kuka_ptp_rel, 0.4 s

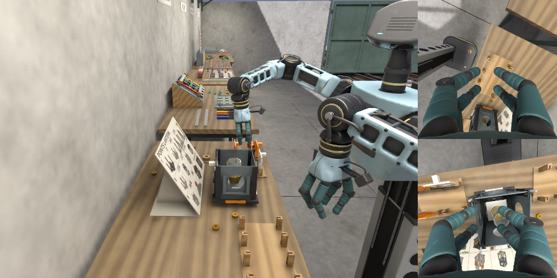R joints 118 50 -119 101 -67 86 142, 448 -230 240, -15 3 -99, 13 99 1, 36, tips 19 -26 131, 19 26 131, -19 26 131, -19 -26 131. L joints 104 85 -83 135 106 -104 -106, 325 292 296, 0 0 -100, 93 37 0, 22, tips 19 19 131, 19 -19 131, -19 -19 131, -19 19 131. Torso joints 737. Base. Camera 569 807 676, 2 -92 -39, -100 -3 0

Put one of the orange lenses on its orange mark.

R: PTP_REL {A1 7.94, A2 20.75, A3 -5.12, A4 7.49, A5 -9.24, A6 6.43, A7 -12.38}
R: GRIP(35.4)
L: PTP_REL {A1 0.03, A2 -0.10, A3 0.03, A4 -0.12, A5 0.05, A6 -0.07, A7 0.00}
L: GRIP(22.0)
